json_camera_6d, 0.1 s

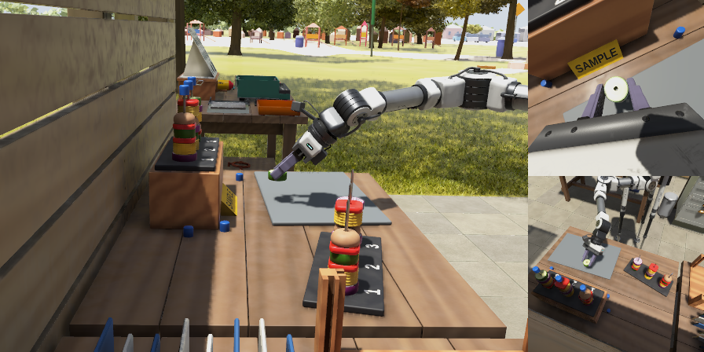R 34 -11 1286, -72 62 31, 19 -25 95, 40. Base. Camera 403, 3 -96 -26
{"arm": {"position": [0.034, -0.011, 1.286], "rotation": [-0.670, -0.740, -0.064, 0.186, -0.250, 0.950], "gripper": 0.040}, "base": [0.000, 0.000, 0.000]}

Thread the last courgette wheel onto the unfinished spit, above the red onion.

{"arm": {"position": [0.053, -0.025, 1.241], "rotation": [-0.671, -0.739, -0.064, 0.185, -0.250, 0.950], "gripper": 0.035}, "base": [0.000, 0.000, 0.000]}
